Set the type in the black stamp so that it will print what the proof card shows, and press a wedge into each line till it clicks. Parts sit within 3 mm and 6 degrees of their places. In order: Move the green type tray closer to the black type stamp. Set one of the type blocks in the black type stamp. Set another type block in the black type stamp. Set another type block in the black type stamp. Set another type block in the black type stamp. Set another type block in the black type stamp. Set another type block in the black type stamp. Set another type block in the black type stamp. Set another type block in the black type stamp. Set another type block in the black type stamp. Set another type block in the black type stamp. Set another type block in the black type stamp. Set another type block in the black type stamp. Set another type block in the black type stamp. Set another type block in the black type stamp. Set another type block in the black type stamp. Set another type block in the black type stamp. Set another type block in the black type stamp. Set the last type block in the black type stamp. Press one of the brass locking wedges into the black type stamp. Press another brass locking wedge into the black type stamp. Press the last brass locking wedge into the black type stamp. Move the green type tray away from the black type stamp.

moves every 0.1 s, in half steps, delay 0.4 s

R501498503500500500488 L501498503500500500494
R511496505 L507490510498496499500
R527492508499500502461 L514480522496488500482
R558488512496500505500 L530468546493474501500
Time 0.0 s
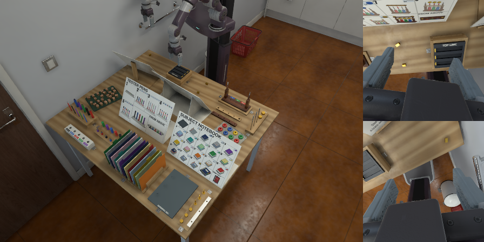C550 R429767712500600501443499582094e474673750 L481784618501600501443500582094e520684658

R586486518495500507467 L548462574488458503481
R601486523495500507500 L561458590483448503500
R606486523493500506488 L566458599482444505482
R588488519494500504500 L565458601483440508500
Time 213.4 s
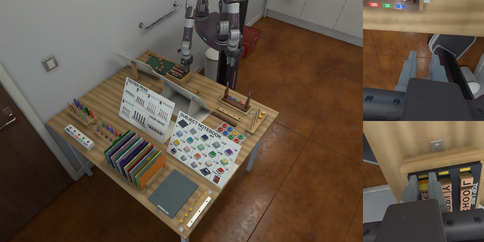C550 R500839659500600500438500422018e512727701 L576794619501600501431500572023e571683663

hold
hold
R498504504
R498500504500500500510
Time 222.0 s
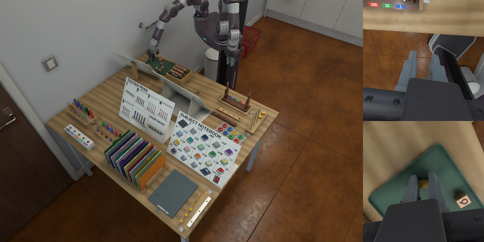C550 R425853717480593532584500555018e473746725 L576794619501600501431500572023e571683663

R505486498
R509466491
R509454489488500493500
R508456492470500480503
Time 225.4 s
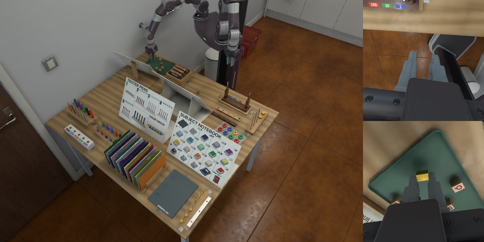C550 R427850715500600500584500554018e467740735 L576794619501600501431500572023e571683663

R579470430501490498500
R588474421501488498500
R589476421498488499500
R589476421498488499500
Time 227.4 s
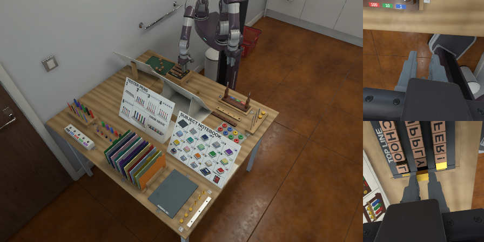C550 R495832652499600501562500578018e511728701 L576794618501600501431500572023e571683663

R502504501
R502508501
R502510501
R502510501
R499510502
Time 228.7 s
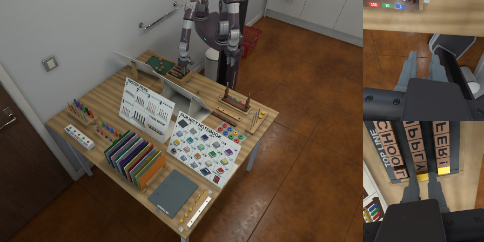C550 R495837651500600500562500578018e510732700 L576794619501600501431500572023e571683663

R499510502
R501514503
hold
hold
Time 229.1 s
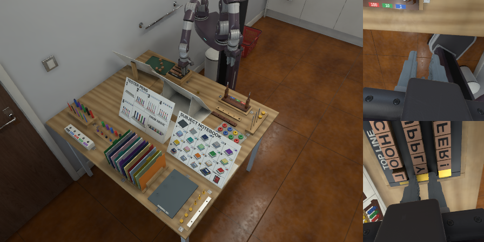C550 R495839651500600500562500578018e510734699 L576794619501600501431500572023e571683663

hold
R498512504
L497498501500498500500
R501506503 L489496500500496500500
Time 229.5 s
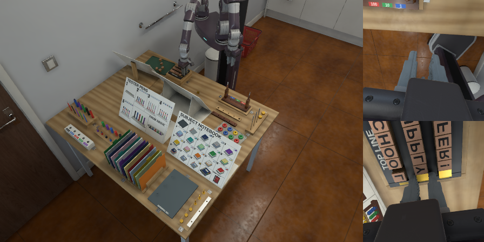C550 R495840651499600500562501578018e510734699 L576793619501600501431500572023e571683663

R501500503501500498510 L474498499500494500500
R501498503501500498506 L452522499500488500500
R500494500 L433552499500482500500
R502476501 L420572497499476502500
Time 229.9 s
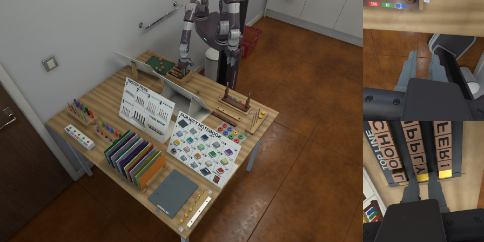C550 R495840651499600500562500578018e510734699 L576793619501600501430500571023e571683663

R498456504498500499497 L414578497499476502500
R486454527500498500500 L413578499499476502500
R469466554500496500495 L410578500498474504500
R454484580500494500500 L412578501497474503500
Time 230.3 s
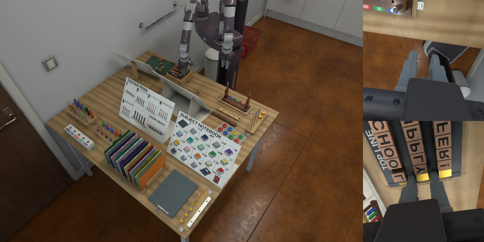C550 R495840651500600501562500578024e510734699 L565800618502600502423500564023e568685658

R441496599500494500495 L410580500497476503500
R436504610502494501500 L410580500498476504500
R435506613502494501500 L413578499500474504500
R435510611502494501500 L422578498498476504500
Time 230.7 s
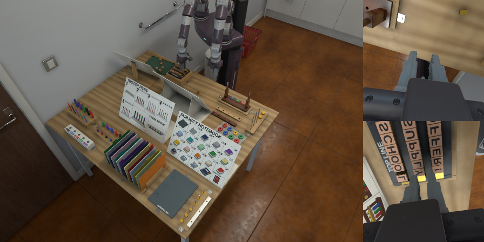C550 R491832658500600499561500579016e509726703 L547817617502600502413501549023e557694643

R436516610502492501500 L435576498498482504500
R437522612502492501500 L456564500498488504500
R438528610502494501503 L479546502
R440530605501494503500 L495524502
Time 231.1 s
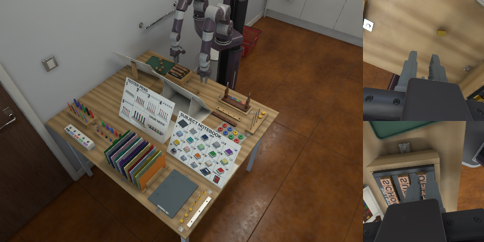C550 R478833680500600499557500582011e500719714 L530834616502600502405501533023e541708634

R445532600501494503495
R461532574502496501500
R476532544502496501500
R489520519
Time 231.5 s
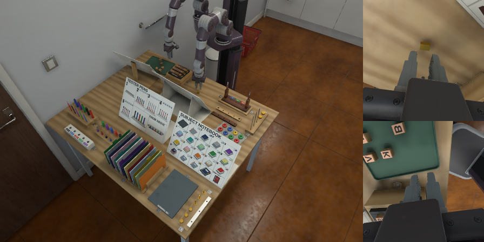C550 R465838702501600499553500585014e490718725 L522846616501600502403501526023e532720629

hold
R501500503
hold
hold
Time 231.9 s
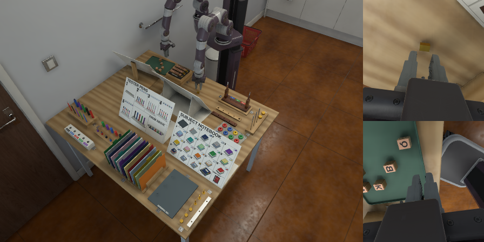C550 R458844714501600499550500587009e482723732 L522846616500600501403500526023e532721629

hold
L500510504500496500500
L499524506500492500500
L499530506
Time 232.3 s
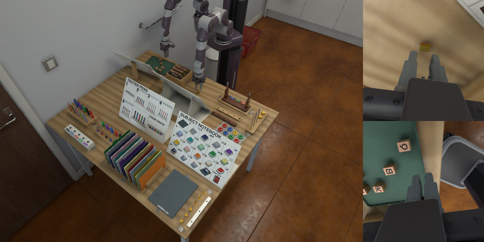C550 R458844715500600500550500586009e481723732 L522846616500600501403500526023e532721629

L500526504498496499500
L501520503
L501516503
L501508503
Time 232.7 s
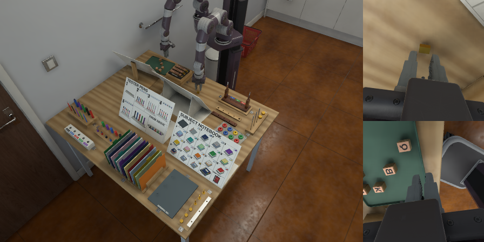C550 R458845715500600500550500587009e481723732 L522849616500600501403500523023e531723628

L501502503499500502489
hold
hold
hold
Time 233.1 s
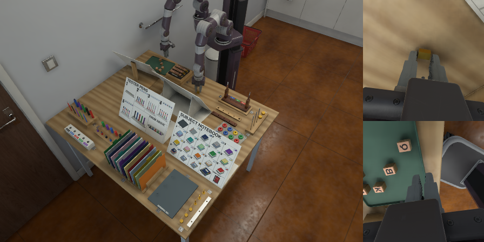C550 R457845715500600500550500587009e481723732 L522854617501600501402501522023e529728627

L502496501500500500493
L502484501500500500504
L501470503
L501454503
L500446504500504500500
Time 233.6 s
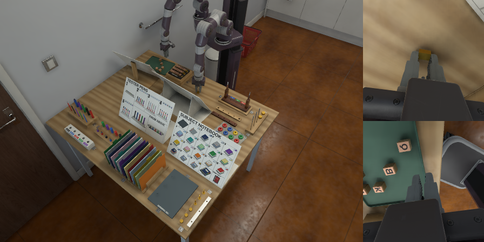C550 R458845715500600500550500587009e481723732 L522855617500600501402500521018e529728627

L490440513501522498500
L474442524501546498500
L456452540501578498500
L443464554500604500500
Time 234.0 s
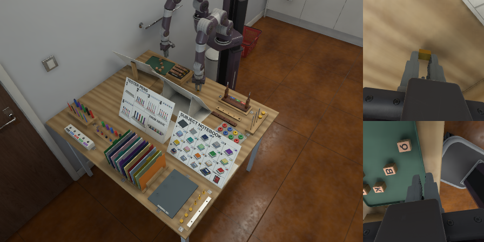C550 R458845715500600500550500587009e481723732 L522849617500600500402500522018e531723628

L435468559500618500500
L434470560502622501500
L434472560502622501500
L434474560500620500500
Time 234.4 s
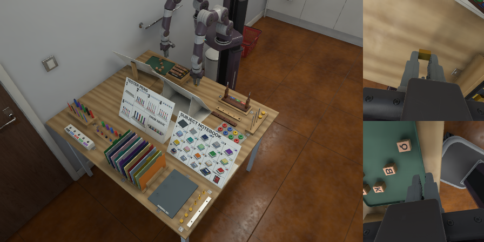C550 R458845715500600500550500587009e481723732 L517838621501600500414501551018e530714636

L435480559500618500500
L438488556500610500500
L455502543502584501500
L471510526502552501500
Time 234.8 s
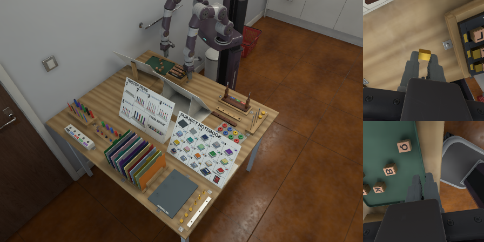C550 R457845715500600500550500587009e481723732 L504832632501600500482501598018e523709647

L487510514502526501500
hold
hold
hold
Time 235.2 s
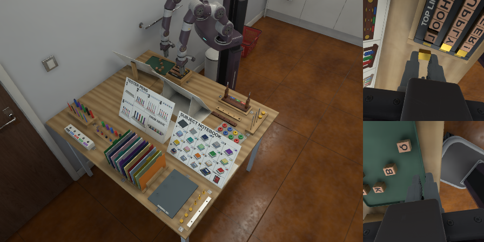C550 R457845715500600500550500587009e481723732 L492830643501600499553500585018e517709656

L502500501
L504504500
L507508499
L508508497
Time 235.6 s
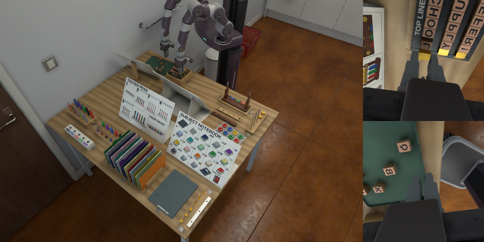C550 R457845715500600500550500587009e481723732 L490831644501600500562500578018e516710657

L508508497
L508508497
L508508497499502502500
L508508497
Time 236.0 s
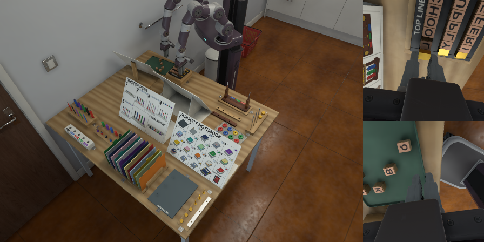C550 R457845715500600500550500587009e481723732 L491833644501600500562500578018e516711656

L506506501
L500506504
L497504507
L494504508
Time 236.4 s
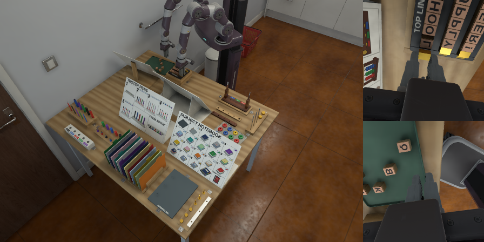C550 R457845715500600500550500587009e481723732 L492835643500600500563500578018e515712655

L492504508
L495504507
L498506504
L502508501
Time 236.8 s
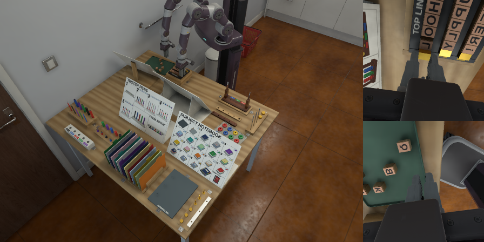C550 R457845715500600500550500587009e481723732 L492836644500600499563500578018e515714655

L502510501
L502510501
L502510501
L499510502
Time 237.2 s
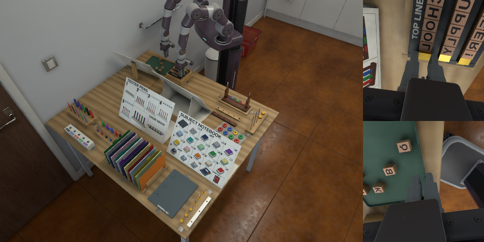C550 R457845715500600500550500587009e481723732 L491838645500600499563500578018e513715655

L499514502
L501516503
hold
hold
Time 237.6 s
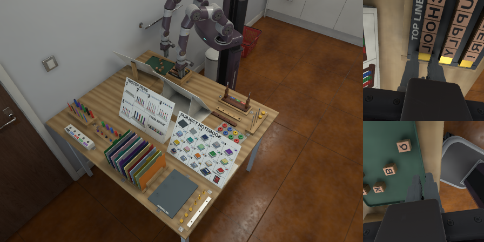C550 R458844715500600500550500587009e481723732 L491839644500600499563500578018e513716655

hold
L502504501
L502498501501500498510
L502498501500500500506
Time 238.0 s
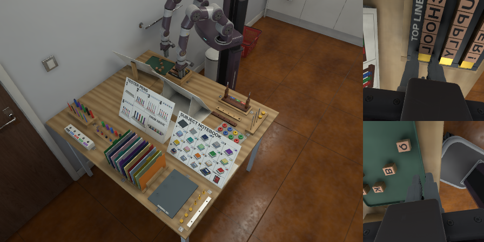C550 R458845715500600500550500587009e481724731 L491840644500600499563501578018e512717655

hold
L504496502
L503492503
L501474503
L498456504500500500497
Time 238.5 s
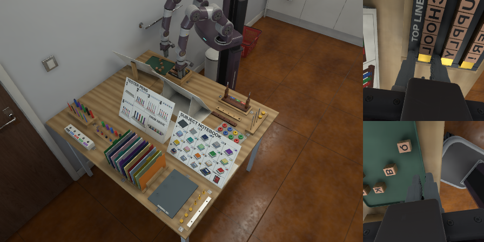C550 R457845715500600500550500587009e481723732 L490840644500600500563500578028e512717655

L478454514500498500500
L457468529501496498495
L431484546501494498500
L413496558500494500495
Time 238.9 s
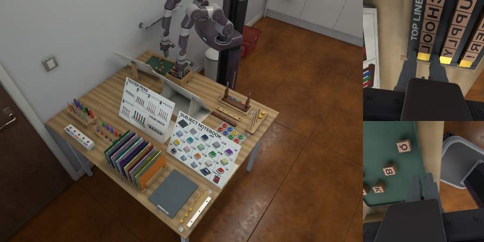C550 R457845715500600500550500587009e481723732 L491838645500600500563500578024e513715655

L403502562500494500500
L402504564502494501500
L404508565501492503500
L404514563501492503500
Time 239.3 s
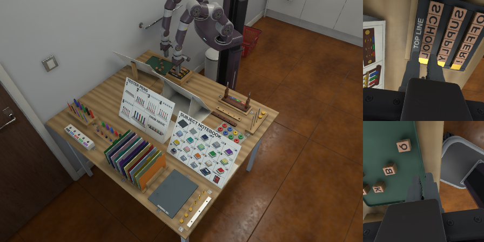C550 R458844715500600500550500587009e481723732 L482832650501600499561500579016e512712661

L405522561501494503500
L405528561501494503503
L411530557501494503500
L423532551501494503495
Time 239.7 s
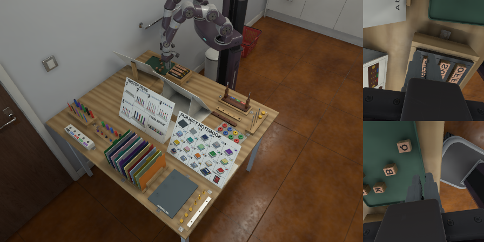C550 R457845715500600500550500587009e481723732 L465832661501600499558500582011e503720670

L447532536501496503500
L472530518
L490518507501498503500
hold
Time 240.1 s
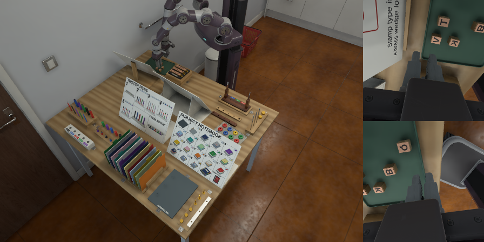C550 R457845715500600500550500587009e481723732 L443838675501600499553500585014e494735678

hold
hold
hold
hold
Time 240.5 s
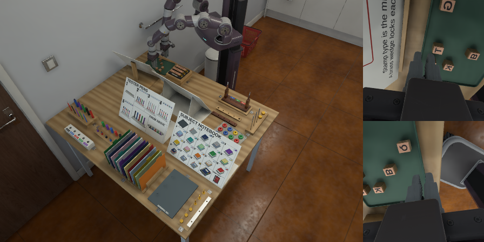C550 R457845715500600500550500587009e481723732 L435844680501600499551500586009e491746680

L502500496
hold
L503498499
hold
hold
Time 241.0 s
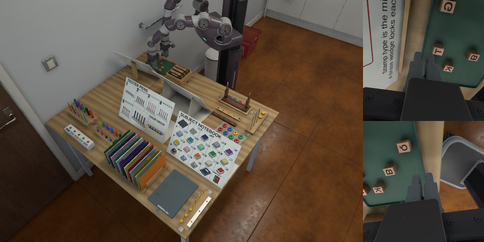C550 R457845715500600500550500587009e481723732 L435844680501600499551500586009e491746680

R502512501 L502512501
R502526501 L502526501
R502534501502500501500 L503534499
R500532500 L503532499
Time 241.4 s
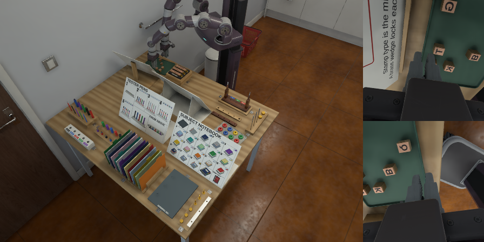C550 R457845715500600500550500587009e481723732 L435844679501600499551500586009e491746680

R503528499 L502530501
R503524499 L504526502
R502522501 L502522501
R502520501 L503520499
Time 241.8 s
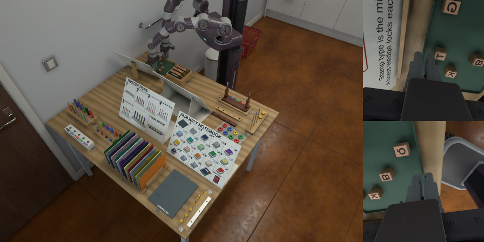C550 R457849715500600500550500587009e480727730 L435849679501600499551500586009e491750680

R502512501 L503512499
hold
hold
hold
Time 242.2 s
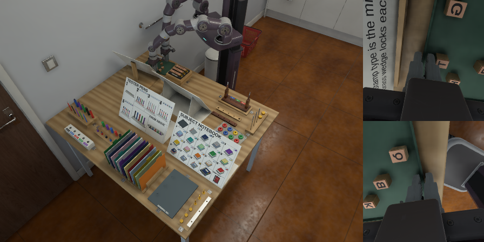C550 R457856715500600501550499587009e478732729 L435855679501600499551500586009e490755680

R503498499500500500491 L502498501502500501491
hold
hold
R502500501
hold
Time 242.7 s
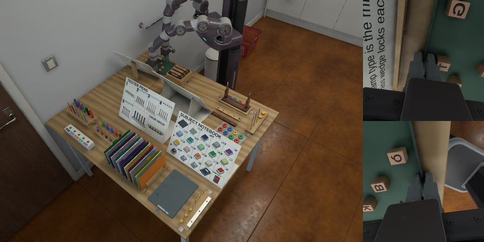C550 R457857715500600500550500587009e478734729 L435857679501600499551500586009e490757680

hold
R502486501 L502484501
R502470501 L503468499
R504446502 L503444499
R506426501 L507426499
R513410501500496500500 L517408497500496500500
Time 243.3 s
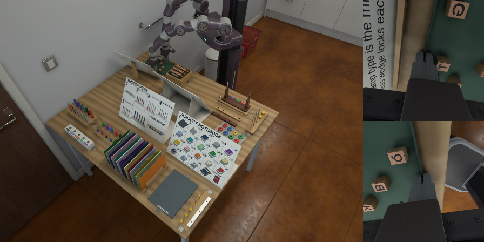C550 R457857715500600500550500586003e478734729 L435857679500600500551500586002e490757680

R523404503500492500500 L533402495498490499500
R533404504500486500500 L550402491498486499500
R541408505501480498500 L564406489500482500500
R548412506501478498500 L576410487501478498500
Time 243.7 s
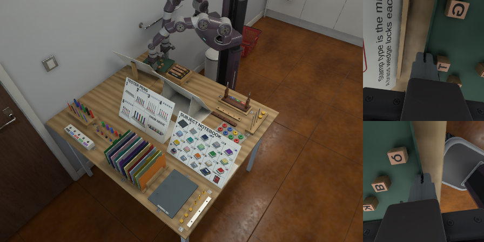C550 R457847715500600500550500587003e481725731 L435847679500600500551500586002e491747680

R550418505501476498500 L579414489501476498500
R551418503503476499500 L582414488499476497500
R551418503503476499500 L584414489499476497500
R549418502500474500500 L583414491501474498500
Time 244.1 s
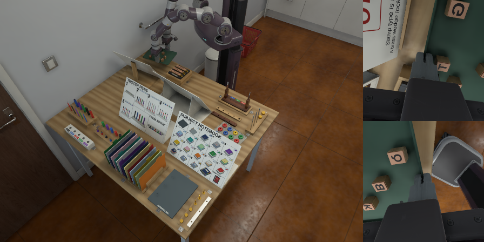C550 R463827715499600499542501591003e491709736 L444828678499600500542501591002e498725679

R549420502500474500500 L585416492502474496500
R550418500501474498500 L585414492501474498500
R548420500501476498500 L582418493499476497500
R544426500501478498500 L574424496499478497500
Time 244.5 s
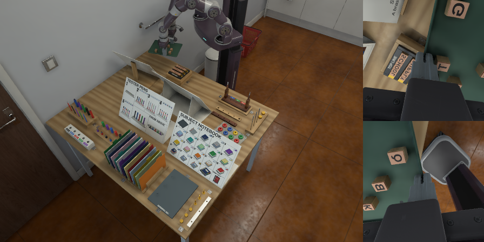C550 R473810716499600500526500597003e504696743 L461810676499600500527501596002e512705678

R537438501500480500500 L563436497501482498500
R527456499500486500500 L545454496501486498500
R518472499500490500500 L529470498501490498500
L514484498
